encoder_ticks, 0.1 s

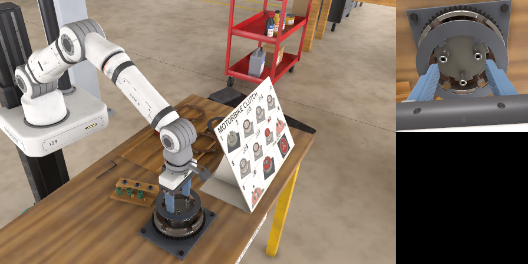R joints -5 51 69 0 60 -6, 731 57 107, -1 0 -100, 19 -98 0, 64. Torso joints 491. Base. Camera 1215 -395 803, -56 60 -57, 72 69 3
1994,2630,2832,2051,2735,1974,64,491,0,0,2048

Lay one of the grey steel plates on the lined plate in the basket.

1992,2635,2834,2051,2728,1976,68,491,0,0,2048
